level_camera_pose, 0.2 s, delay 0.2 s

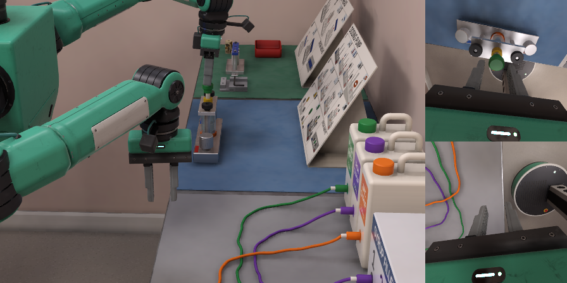R -96 604 1149, 0 100 1, -100 0 -5, 31. L -15 570 1725, -9 100 1, -5 1 -100, 40. Base. Camera 760, 0 40 92, 100 0 0
R476651537500600501400500495031 L496642681491600501495501400040 B500500500

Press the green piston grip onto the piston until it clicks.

L489625678491600501495501400087
